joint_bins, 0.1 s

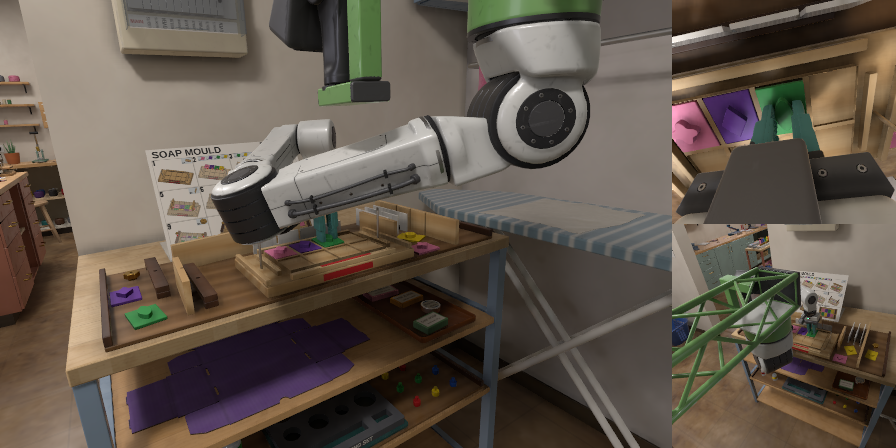R joints -64 73 79 103 -76 -99 -41, 780 84 900, 6 -6 -100, 10 -99 7, 21. Torso joints 350. Base. Camera -27 427 1162, 88 -40 -26, -43 -90 -5

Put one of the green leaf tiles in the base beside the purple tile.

131 131 131 125 125 126 127 1 128 128 128 128
